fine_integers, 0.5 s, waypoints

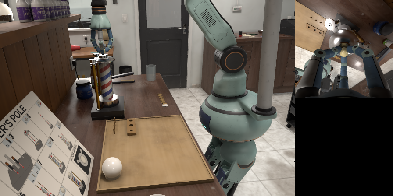R 558 -54 308, 1 1 -100, 0 -100 -1, 16, tips 0 -15 146, 14 8 146, -14 8 146. Base. Camera 454 982 494, -8 -92 -39, -99 10 -3
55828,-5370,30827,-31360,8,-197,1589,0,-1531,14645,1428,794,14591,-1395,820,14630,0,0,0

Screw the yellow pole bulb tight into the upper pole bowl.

55849,-5373,30912,-29415,10998,-189,117,0,-417,14136,207,136,13971,-50,29,13915,-3,2,-1
